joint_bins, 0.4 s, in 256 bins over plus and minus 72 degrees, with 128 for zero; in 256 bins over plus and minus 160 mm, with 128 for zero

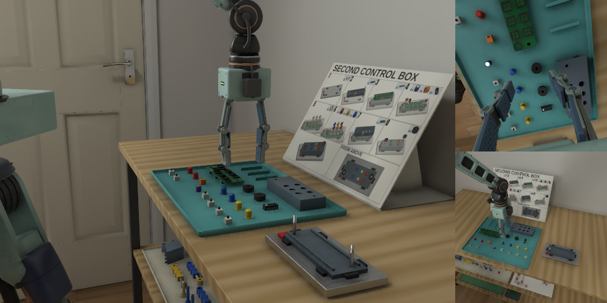R joints -48 44 -20 97 21 42 71, 463 288 91, 0 0 -100, 80 61 0, 65. Torso joints 398. Base. Camera 708 -655 338, -28 93 -24, 96 29 0

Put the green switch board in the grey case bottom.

111 131 129 126 129 127 145 120 128 128 128 128
